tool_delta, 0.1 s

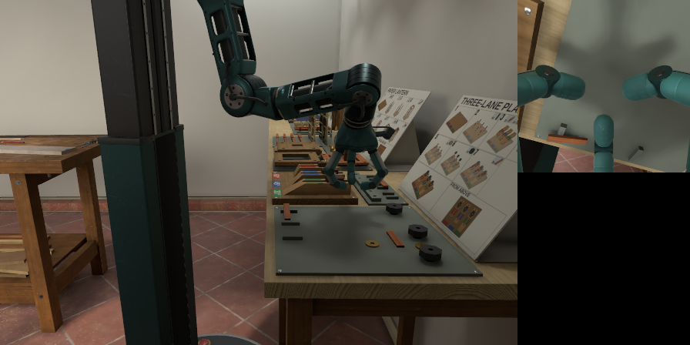R 211 254 781, 0 100 1, -15 1 -99, 36, tips 0 -26 137, 22 13 136, -23 13 136. Base. Camera 321, 0 26 96, 100 1 0

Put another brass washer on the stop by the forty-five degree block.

R510553508498500509499t500500500i500500500m500500500 B500500500
